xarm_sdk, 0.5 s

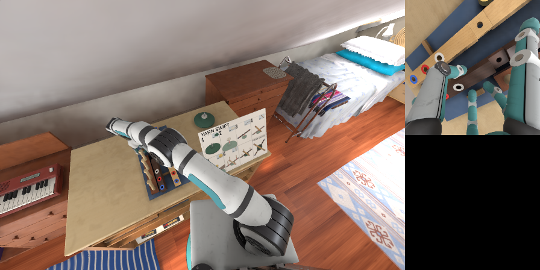R 554 483 52, 13 -32 -94, -35 87 -34, 47, tips 0 -32 147, 111 -36 131, 19 25 146, -19 25 146, -111 -36 131. Base. Camera 17 184 828, 61 -5 -79, -8 -100 0
arm.set_servo_cartesian([554.2, 482.9, 51.8, -160.0, 0.0, -158.0])
arm.set_gripper_position(252)
arm.move_thumb(0.0, -31.5, 146.7)
arm.move_index(110.7, -35.6, 131.3)
arm.move_middle(18.7, 25.2, 146.0)
arm.move_ring(-18.7, 25.3, 146.1)
arm.move_little(-111.2, -36.3, 130.6)
base.move(0.0, 0.0, 0.0)

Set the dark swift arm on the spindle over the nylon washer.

arm.set_servo_cartesian([556.0, 479.2, 31.7, -160.0, 0.0, -157.8])
arm.move_thumb(0.0, -31.9, 146.3)
arm.move_index(113.9, -36.6, 127.9)
arm.move_middle(18.9, 25.5, 146.1)
arm.move_ring(-19.0, 25.5, 146.2)
arm.move_little(-112.6, -36.9, 129.3)
base.move(0.1, -0.1, 0.0)
